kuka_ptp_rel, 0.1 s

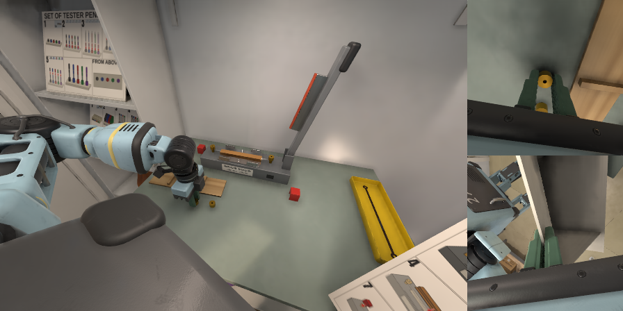R joints 154 65 -110 107 -40 107 -8, 353 -311 281, -41 28 -87, 72 -49 -50, 3. L joints 116 80 -105 131 81 -79 -17, 353 355 22, 1 -1 -100, 94 35 0, 20. Torso joints 425. Base. Head 37 39. Camera 173 51 484, 62 46 -63, 60 -80 0

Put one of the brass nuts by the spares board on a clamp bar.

R: GRIP(0.3)
L: PTP_REL {A1 1.00, A2 0.13, A3 1.20, A4 0.23, A5 1.56, A6 -1.55, A7 0.85}
L: GRIP(0.2)
